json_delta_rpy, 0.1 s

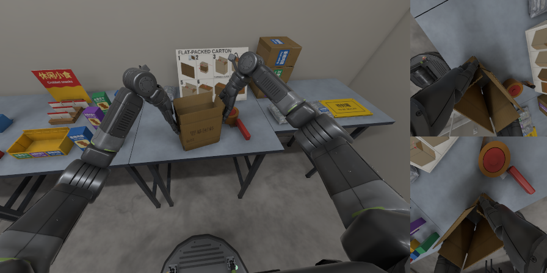R 591 -72 990, -16 91 -38, 22 -35 -91, 28, tips 54 105 74, 27 142 99, 4 153 102, -17 145 97, -39 121 88. L 572 5 991, 28 -88 -39, -3 -41 91, 30, tips 56 -104 74, 27 -144 96, 4 -153 102, -17 -145 98, -39 -123 85. Base. Head -6 46. Camera 96 -9 1373, 66 -7 -75, -11 -99 0

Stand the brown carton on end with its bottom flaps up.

{"right": {"position": {"x": -0.1, "y": -3.2, "z": 0.7}, "rotation": {"roll": 0.1, "pitch": -0.4, "yaw": 0.2}, "grip": 0.27, "thumb": {"thumb_x": -1.1, "thumb_y": 0.3, "thumb_z": 0.0}}, "left": {"position": {"x": -3.1, "y": 8.6, "z": 4.0}, "rotation": {"roll": -0.1, "pitch": -1.0, "yaw": 0.0}, "grip": 0.28, "index": {"index_x": 0.1, "index_y": -1.5, "index_z": -1.4}}}
